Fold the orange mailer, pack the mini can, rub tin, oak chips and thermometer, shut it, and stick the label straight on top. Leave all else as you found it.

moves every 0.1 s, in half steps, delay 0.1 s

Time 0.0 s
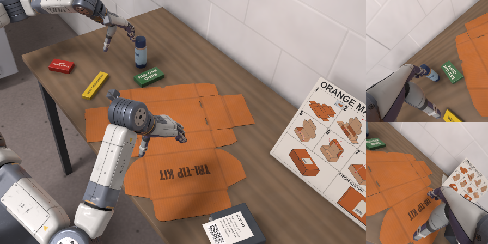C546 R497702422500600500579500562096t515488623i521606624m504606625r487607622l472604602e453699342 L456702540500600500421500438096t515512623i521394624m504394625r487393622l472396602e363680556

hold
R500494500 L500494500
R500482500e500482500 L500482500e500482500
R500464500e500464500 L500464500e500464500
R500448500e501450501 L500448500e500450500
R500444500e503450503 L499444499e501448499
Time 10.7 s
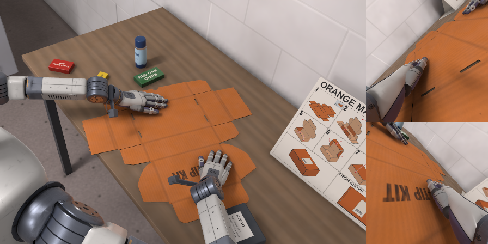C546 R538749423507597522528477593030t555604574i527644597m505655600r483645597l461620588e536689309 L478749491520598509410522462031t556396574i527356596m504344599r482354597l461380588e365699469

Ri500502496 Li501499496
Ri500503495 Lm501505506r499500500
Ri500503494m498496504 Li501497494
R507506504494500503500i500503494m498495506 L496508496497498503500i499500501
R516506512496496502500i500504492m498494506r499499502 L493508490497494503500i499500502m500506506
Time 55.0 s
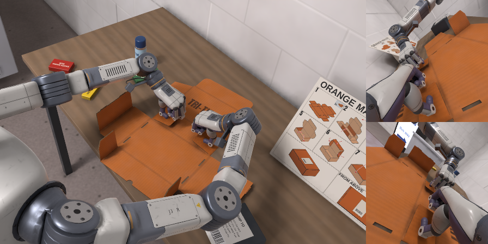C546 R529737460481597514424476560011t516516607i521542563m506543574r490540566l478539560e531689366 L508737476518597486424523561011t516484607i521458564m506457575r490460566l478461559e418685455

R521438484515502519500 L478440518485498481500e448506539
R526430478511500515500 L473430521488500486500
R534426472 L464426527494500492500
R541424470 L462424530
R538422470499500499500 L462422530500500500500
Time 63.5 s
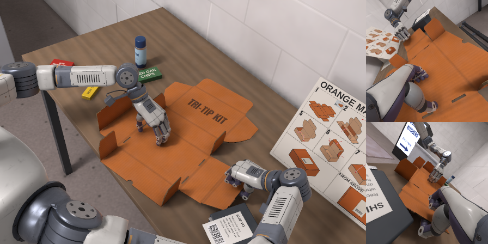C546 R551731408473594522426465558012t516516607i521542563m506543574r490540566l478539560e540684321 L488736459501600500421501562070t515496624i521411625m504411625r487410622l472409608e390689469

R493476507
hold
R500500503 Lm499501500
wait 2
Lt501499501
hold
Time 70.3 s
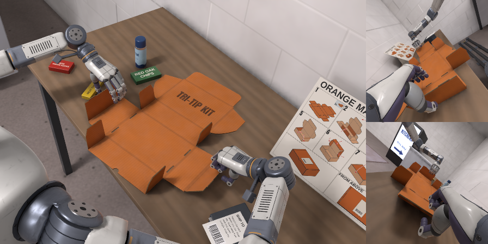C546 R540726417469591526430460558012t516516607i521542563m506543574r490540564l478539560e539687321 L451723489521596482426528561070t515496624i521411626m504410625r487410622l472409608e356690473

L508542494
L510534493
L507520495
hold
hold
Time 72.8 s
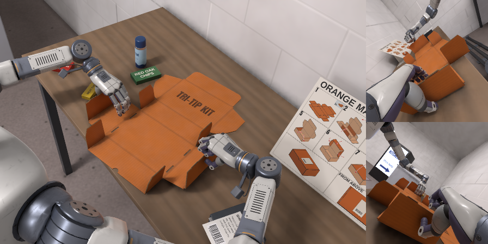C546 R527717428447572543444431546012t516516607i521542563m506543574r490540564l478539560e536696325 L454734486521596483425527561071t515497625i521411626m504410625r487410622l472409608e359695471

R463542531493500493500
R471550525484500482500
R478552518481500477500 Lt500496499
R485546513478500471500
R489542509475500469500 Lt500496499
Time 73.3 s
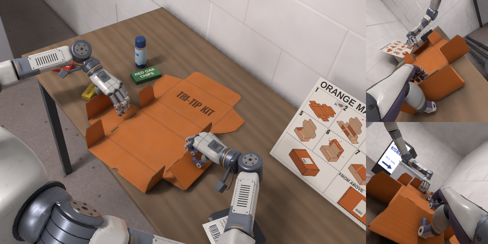C546 R518726434452579539439438550012t516516607i521542563m506543574r490540564l478539560e535699330 L454734486521596483425527561071t515497624i521411626m504410625r487410622l472409608e359695471

R495534506475500469500
R496534504475500469500
R497534503475500469500 Lt501497501
R500528500478500471500
R508494494494500492500
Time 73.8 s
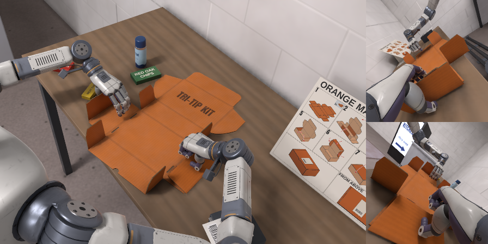C546 R517735435475595520426468560011t516517607i521542563m506543574r490540564l478539560e537694334 L454734486521596482426528561069t515495624i521411626m504410625r487410622l472409608e359695471

R518458487510502512500 Lt500498501
R529428478515502519500
R536416470512500514500 Lt500499500
R545410463
R549418461500500500500e514456472 Lt500499500
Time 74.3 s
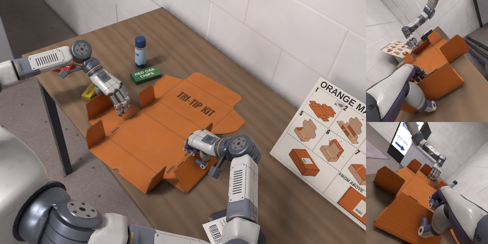C546 R522725431473594522427465560012t516516607i521542563m506543574r490540564l478539560e539691330 L454734486521596483425528561069t515495625i521411626m504410625r487410622l472409608e359695471

R536444470
hold
R503498497 Lt499500500
hold
Lt499500500
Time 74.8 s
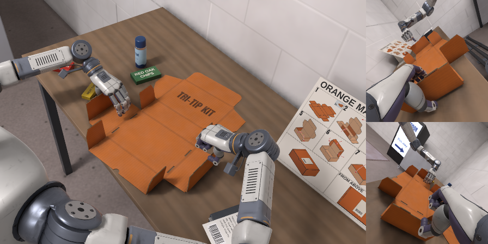C546 R529714426474594522427465560012t516516607i521542563m506543574r490540564l478539560e541684326 L454734486521596483426528561069t515494625i521411626m504410625r487410622l472409608e359695471

Lt499501500
Rt500499501i500497504m500500501
Rt501496508i500494526m499501512r500498505l500500501
Rt502487515i500512553m498511532r500500524l502497513 Lt499501500
Rt501477515i501551558m498539547r497527553l500510537
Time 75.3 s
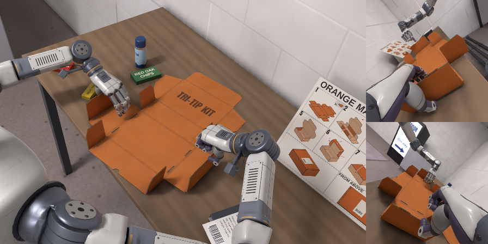C546 R529714426473594522427465560010t516514612i520535578m506543581r490539567l478539561e541685326 L454734486521596483425528561069t515495625i521411626m504410625r487410622l472409608e359695471

Rt499477508i500563537m499559538r497554552l495541547 Lt499502499
Rt499485502i500553509m500552519r496565532l492563530
Rt498495500i500525497m500525503r500545507l494555506
Rt499497499i500510497m500510499l498529493 Lt499502500
Rr501507499l500511495
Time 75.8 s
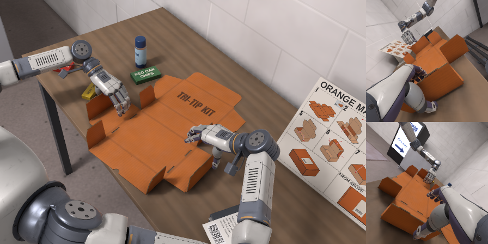C546 R529714426473594522427465559096t516489623i521603625m504602625r487603622l472597606e541685326 L454734486521596482425528561069t515495624i521411626m504410625r487410622l472409608e359695471

Rm500504500
hold
R500488503499500499500t500513501i500485501m500487500r500488500l500492504 L496492502t500488500i500510499m500512500r500511500l500514501
R500462508t500518502m500488500r500488500 L489478506t500487500i500511500l500515501
R505452524493498496500t500517501i500487500m500488500r500489500l500492504 L485454511501500501500i500511500m500512500r500512500l500513500
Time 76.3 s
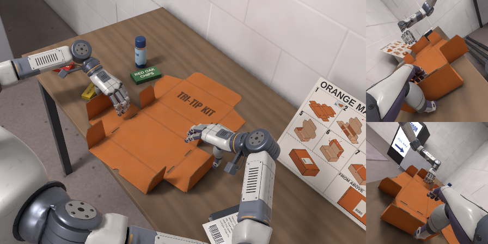C546 R529713426474594522427466560089t515494624i521597626m504600625r487600622l472600604e541684326 L454733486521596482425528561060t515491624i521416625m504416625r487415622l472416610e359695471

R510466545487498493500t500514500i500489500m500488500r500489500l500494503 L486434509503500503500t500505500i500512500m500512500r500512500l500509500e488464513
R514490567481498491500t500512500i500488500m500488500r500489500l500487503 L490418507504500504500t500498500i500502500m500501500r500506500l500502500e489454517
R518508584478498488500t500513500i500488500m500488500r500489500l500491502 L492412506505500507500t501485498i500507499m500503499r500505500l500502500
R521514593475498485500t500511500i500488500m500488500r500489500l500487501 L490420496509498505500t500488500i500504500m500504500r500503500l500502500
R521516593475498485500t500509500i500489500m500488500r500488500l500488500 L488438478514498502500t500495499i500506499m500504499
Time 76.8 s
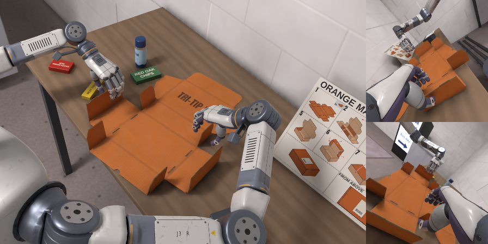C546 R532708440480598509424479562049t515516624i521578625m504582625r487583622l472585609e541681344 L451716488518597486425523561036t515478624i521428625m504426625r487428622l472427609e356686474

R519516591477498484500t500507500i500495500m500489500r500488500l500488500 L484462453520498496500t501486497i500512498m500509499
R518516590477498484500t500502500i500496500m500495500r500494500l500496500 L483486430525498493500t503473490i499518495m500510497
R514514573481500488500t500502500m500497500r500495500l500497500 L479504413531496490500t500499501i500499501m500499501
R509508541488500492500t500504499i500496499 L478510406534496490500t499511503i500491502m500496501
Rt500501500i500499500 L478510403535498489500m500494502e436490481
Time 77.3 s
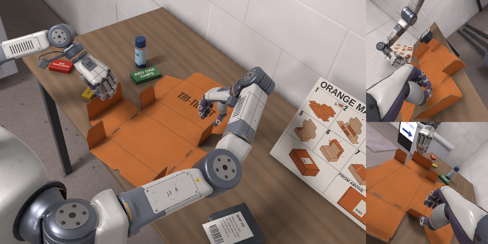C546 R537712459490599489423499563031t515523624i521569625m504570625r487570622l472573609e530673377 L447710475522597507423513563010t516462621i521440624m504435624r487430622l472429609e344683473

Rt500505499i500497499m500498499 L480508398535498489500
Rt500499501i500501501m500499500 L482510399533498487500
Rt500499500i500501500 L479512402533498487500
Rm500501500 L483510421528498490500
R499500501 L490504455
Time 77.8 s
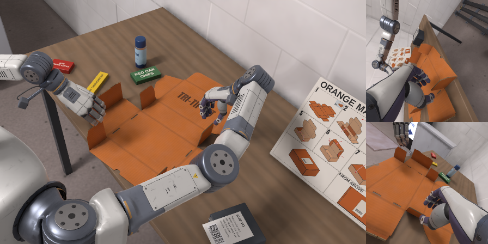C546 R537712459491599489422500563028t515525624i521568625m504568625r487569622l472572609e529671380 L442712452531589535423502563029t515475624i521431625m504431625r487431622l472429609e332682468

hold
hold
hold
hold
hold
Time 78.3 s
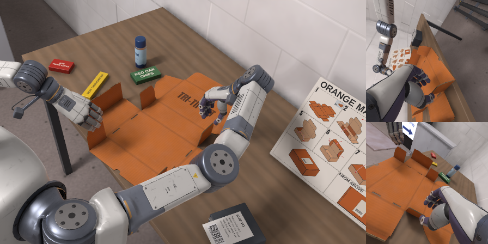C546 R537712460491599489422500563029t515525624i521569625m504569625r487569622l472572609e529671380 L441713449531587539422500563029t515475624i521431625m504431625r487431622l472429609e331683468

R501522499 L503522497
R501544499 L505544494
R500558500 L505556494
R497550503e496516502 L506550497
R497546503 L504546496
R497540503 L504542496
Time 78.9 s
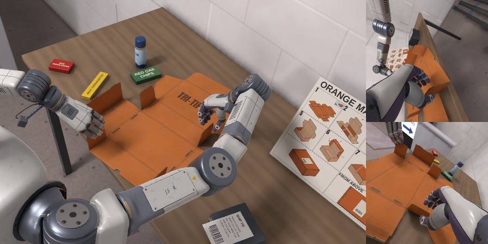C546 R537721460491599489422500563029t515525624i521569625m504569625r487569622l472572609e528675380 L442721448531587538422500563029t515475624i521431625m504431625r487431622l472429609e331687466

R497526503 L503528497
hold
hold
R499500499
hold
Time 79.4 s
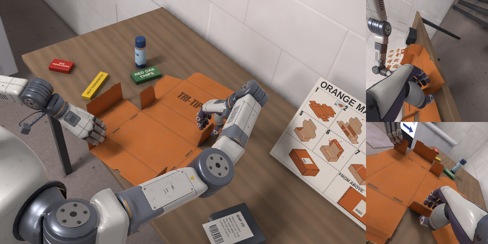C546 R537727460491599489422500563029t515525624i521569625m504569625r487569622l472572609e527677381 L443727448531587539422500563029t515475624i521431625m504431625r487431622l472429609e331690465

hold
Rt500504500i500496500m500496500r500494500l500495500 Lt500496500i500504500m500505500r500506500l501506500
hold
Ri500496500m500496500r500494500l500495500 Li500504500m500505500r500506500
Rt500503500i500496500m500496500r500494499l501494500 Lt500497500i500504500m500505500r500506500l500506500
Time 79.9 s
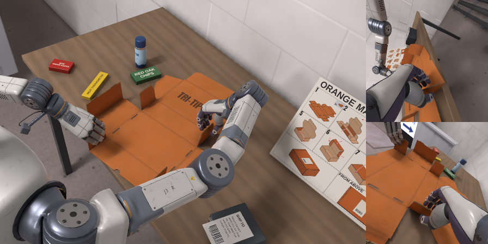C546 R536727460491599489422500563023t515528624i521565625m504566625r487564622l472568609e527677380 L443727447531587539422500563022t515472624i521434625m504435625r487436622l473434610e331690465

Rt500503500i500496500m500496500r500494500l501494500 Lt500497500i500504500m500505500r500506500l500505500
Rt500503500i500496500m500496500r500494500l500494500 Lt500497500i500504500m500505500r500506500l500506500
Rt500503500i500496500m500496500r500495500l500494500 Lt500497500i500505500m500505500r500506499l500506500
Rt500504500i500496500m500496500r500494500l500495500 Lt500496500i500505500m500505500r500506500l500506500
Ri500495500m500496500r500494500l500494500 Li500505500m500505500r500506500l500506500
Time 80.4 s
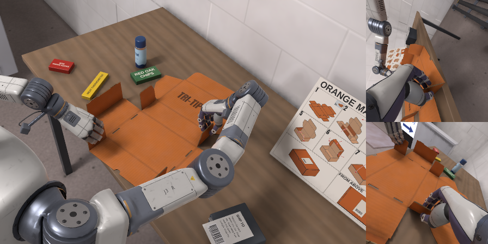C546 R536727460491599489422500563013t515532624i521560625m504560625r487556622l472559609e527677380 L443727447531587539422500563012t515468624i521440625m504442625r487444622l472442610e331690465

Rt499504500i500495500m500496500l500495500 Lt500496500i500505500m500505500
Rt499504500i500495500m500496500 Lt500496500i500505500m500505500
Rt500504500i500495500m500496500 Lt500496500i500505500
Rt500499500i500496500m500495500 Lt500495500i500504500
Rt500501500i500499500m500501500r500498499l500497500 Lt501485495i500508497m500504498r500504500l500504500
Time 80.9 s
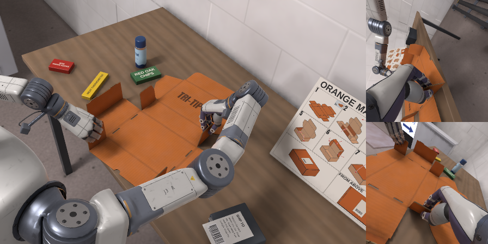C546 R536727460491599489422500563003t515536625i521553626m504554625r487552622l472553609e527677380 L443727447531587539422500563001t515464625i521447626m504448626r487449622l472447610e331690465

Rt502518494i500492496m500497498r501496498 L500500500t504469485i499515492m501508495
Rt504534484i499484492m500494496r501495497 Lt506459474i498522487m501512492r501507497
Rt506543474i498478487m501490494r501493497 Lr502508496
Rt506540476r501492496 Lt505460476i496523488m500513493r502509496
Ri500477487m501490495 Lr502507496
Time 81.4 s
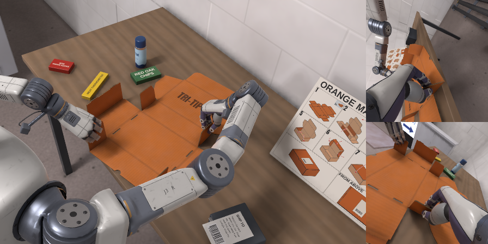C546 R536727460491599489422500563000t515540623i520551625m505552624r487552622l472551610e527677380 L443727447532587539422500563000t516461623i521448625m506449624r487451622l472451610e331690465

Rr502491496l500499500
Lr502507496
Lr501506497
hold
R501500499501500499500 L501498501499498501500
R497496492512500492500 L507492507488498508500
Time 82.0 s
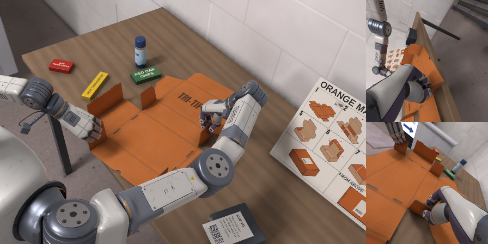C546 R536727460491599489422500563000t515540623i521551625m505552624r487551622l472550609e527677380 L443727447531587538423500563000t516461624i521449625m503450625r487452622l472451610e331690465

R492490485523500483500 L516486512478500515500
R488486478532502477500 L522482515470500521500
R485486478533502476500 L523482513468500523500
R482488478533500479500r502490495 L521484519467498524500
R478490480533500479500e526510413 L521486522467498524500
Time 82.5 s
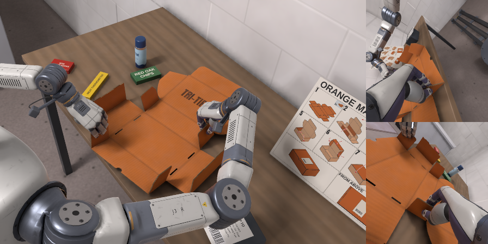C546 R535724457507599510422499563000t515540623i521551625m505552624r487552622l472550609e535682363 L446724449518596519423502564000t516462624i521450625m503450625r487451622l472451610e339688469

R478492480533500479500 L519488523467498521500
R478494480533500476500 L521490522467498521500
R476496478533498476500t505537478i498476487m500489494r503489495 L522492523466498523500
R476498478534498477500 L522494523467498524500e560494512
R476502478533498479500 L522498526468498523500
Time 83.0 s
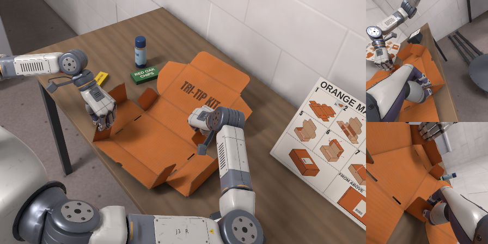C546 R531722453525590535422498562000t516541623i521552625m504552625r487552623l472550609e540684344 L450722454500600492422505563000t515462624i521450625m503450625r487451622l472451610e351687473

R478504477533498479500 L522500526468498523500
R475506477532496483500 L525506529471498520500
R475512474531494487500 L527510530477498517500
R473516473525492493500 L528516531486498512500t505459475i498520489m502511494r502507496l501502499
R475522471518490501500 L525522531497498506500
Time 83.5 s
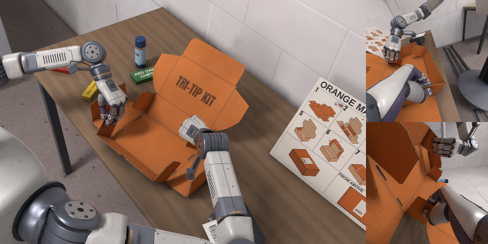C546 R527722448537573558419494559000t515540623i521552625m504552625r488551623l472550609e540686328 L455721459485594469421507561000t516462624i521450625m503450625r487450622l472451610e365687474

R476528476512488508500 L523526532507498501500
R478534477508488512500 L520532529515500498500
R479540478503486514500 L518538528524500495500t504460476i498521488m504513492
R481544480503486514500 L515542525527500492500
R487538488t510540476i498477487m501491494r501493496 L508536518520500494500
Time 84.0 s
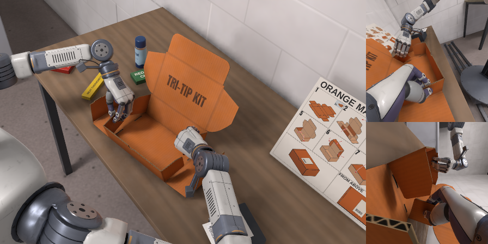C546 R523725442529567569415485551000t511540623i521552625m504551624r488551622l472550609e539687319 L460723465486596477422503562000t516460623i521449625m501449625r488450622l473452609e372686474

hold
L499524507504500501500
Lm504514492
L499522504
hold
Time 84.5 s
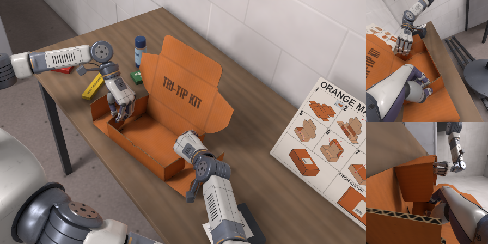C546 R522726440527566571414482549000t509541622i521553625m505552624r487551622l472550609e538688316 L461725467488598482422501563000t516460623i521449625m502450625r488451621l473452609e372686474

R493526505496496504500 L500522503
R493528499499498501500 L501522501503502500500
R493530496504498498500 L504522501t502461476m502514491
R494530495506498497500 L504520501501504501500
R497528494506498497500 L504520501501504501500
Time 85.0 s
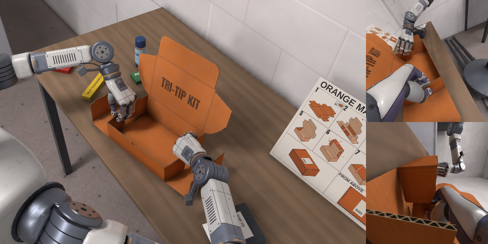C546 R522727439529561573414482548000t509541622i521553625m505553624r487552622l472550609e538688314 L461725467488598483423502563000t516460623i521449624m504450626r488451622l473452609e373686474

R498528493506500497500 L506520500501504501500
R498528493506500497500 L506520500t502461477i498522489m500513492
R500526492507500495500t511538478i498476488r502492496 L506518500504504501500
R503524494504500496500 L506518500
hold
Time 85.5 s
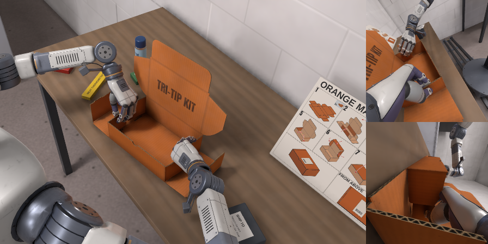C546 R521728437533552579414483547000t509542622i521553625m505553624r487554623l472550609e536690310 L462725467487598483425501566000t516461623i521449625m505449626r488450622l473452609e375686474

hold
hold
R499524501500496500500
R500526500506494500500e486530495
Re486528495
